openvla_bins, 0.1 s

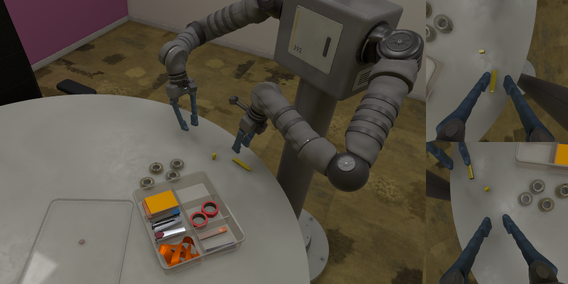R -85 -64 1317, 19 88 43, -73 42 -54, 28. L 99 11 1279, -25 60 76, 70 -43 56, 34. Camera 916, 5 -76 -65

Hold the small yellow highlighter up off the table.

128 128 128 128 128 128 52 128 128 128 128 128 128 69
